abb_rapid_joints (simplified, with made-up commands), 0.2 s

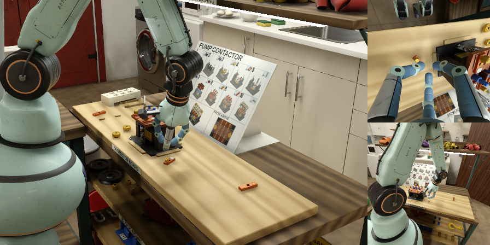R joints 30 21 130 35 39 -114, 298 -96 83, -1 35 -94, 59 76 28, 20, tips 0 -18 147, 16 9 147, -16 9 147. Torso joints 283. Base. Camera -238 -1069 589, 48 79 -37, 86 -52 0
MoveAbsJ [29.8,20.8,130.5,34.9,38.7,-114.3], v10, fine, tool0;
g_MoveTo 19.8;
Set_thumb [0.0,-17.8,146.9];
Set_index [15.5,8.8,146.7];
Set_middle [-15.5,9.0,146.9];
Set_torso [282.5];
Set_base [0.0,0.0,0.0];

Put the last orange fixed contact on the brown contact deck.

MoveAbsJ [28.8,19.7,131.8,33.9,35.7,-91.0], v30, fine, tool0;
g_MoveTo 19.9;
Set_thumb [0.0,-18.1,146.9];
Set_index [16.0,8.7,146.7];
Set_middle [-15.2,8.9,146.9];
